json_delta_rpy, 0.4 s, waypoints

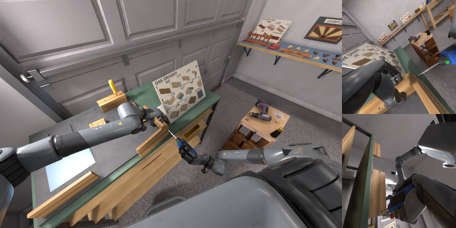R 355 -184 39, 93 36 8, -33 72 61, 36, tips 9 20 122, 26 69 124, 6 77 125, -15 69 122. L 530 -90 97, 6 -14 -99, -40 90 -16, 29, tips 17 -24 123, 26 -71 125, 6 -68 124, -15 -70 121. Base. Camera 116 -26 635, 63 -22 -75, -33 -94 0

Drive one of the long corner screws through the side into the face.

{"right": {"position": {"x": 13.9, "y": 2.4, "z": 1.7}, "rotation": {"roll": 0.9, "pitch": 0.2, "yaw": -0.3}, "grip": 0.22, "thumb": {"thumb_x": 13.1, "thumb_y": 44.9, "thumb_z": -18.3}, "index": {"index_x": -1.8, "index_y": -26.0, "index_z": -9.6}, "middle": {"middle_x": 0.0, "middle_y": -18.7, "middle_z": -5.6}, "ring": {"ring_x": 0.1, "ring_y": -2.9, "ring_z": -0.3}}, "left": {"position": {"x": -5.5, "y": 5.7, "z": -31.2}, "rotation": {"roll": 3.1, "pitch": 2.6, "yaw": -0.2}, "grip": 0.27, "thumb": {"thumb_x": 0.1, "thumb_y": 0.1, "thumb_z": 0.0}, "index": {"index_x": -0.9, "index_y": 11.8, "index_z": -1.9}, "middle": {"middle_x": 0.0, "middle_y": -5.9, "middle_z": 4.0}, "ring": {"ring_x": 0.2, "ring_y": 0.8, "ring_z": 0.0}}}
